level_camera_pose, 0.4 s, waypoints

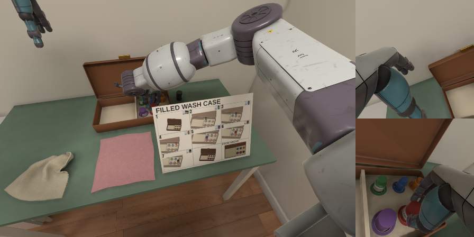R -141 567 615, 2 100 2, 46 -2 89, 30, tips 21 32 153, 30 82 155, 5 82 154. L -447 177 536, 0 100 0, 39 0 -92, 119, tips 22 14 152, 30 -130 154, 6 -130 154. Base. Head -23 48. Camera 654, 0 74 67, 100 0 0
R465642404502600502546498589030t500500500i500500500m500500500 L388544384500600500539500408119t500500500i500500500m500500500 B500500500 E500500

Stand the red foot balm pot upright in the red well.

R465644404502600502546498589015t502518495i499487496m500495498
